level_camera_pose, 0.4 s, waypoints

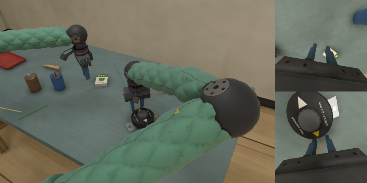R -38 704 774, -1 100 7, -98 1 -21, 30. L -283 613 928, 0 100 0, -45 1 89, 30. Camera 742, -3 62 79, 100 5 0
R490676444499600507402501479030 L429653482500600500455501589030

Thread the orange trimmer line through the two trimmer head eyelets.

R492677455499600500403500522030
